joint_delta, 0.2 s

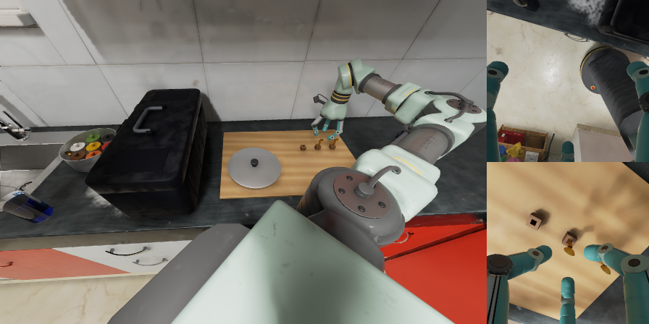R joints 91 109 -89 85 -127 112 -105, 196 -713 104, 0 0 -100, -71 -70 0, 44, tips 0 -30 146, 26 15 146, -26 15 147. L joints 135 22 -113 62 -103 136 -104, 520 191 435, 0 0 -100, 0 -100 0, 142, tips 0 82 147, 71 -41 147, -71 -41 147. Torso joints 351. Base. Head -48 48. Camera 77 -61 544, 45 -50 -74, -74 -67 0

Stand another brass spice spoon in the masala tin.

R519497438495529438529501t500499501i500500500m500500500
